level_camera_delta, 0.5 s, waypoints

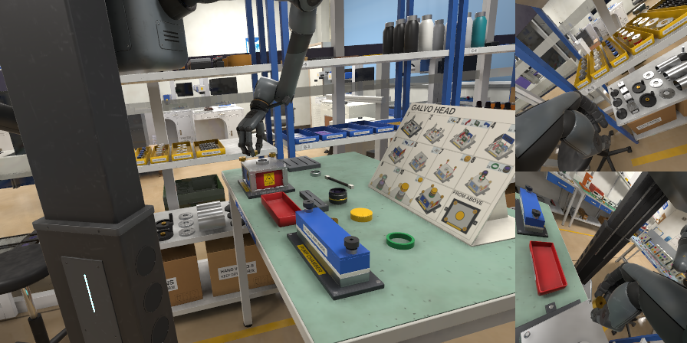R -31 225 1040, -1 100 -1, -66 -1 -75, 17, tips 17 30 123, 25 63 124, 6 63 124, -14 43 57. L -591 289 1116, 1 100 0, 46 -1 -89, 12, tips 16 -32 123, 25 -61 124, 6 -61 125, -13 -40 67. Base. Camera 377, -2 28 96, 100 8 0

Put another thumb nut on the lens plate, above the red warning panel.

R484513476500449500485t502512497i500494498m500493498r500500500 L500500500t500500500i500500500m500500500r500500500 B500500500
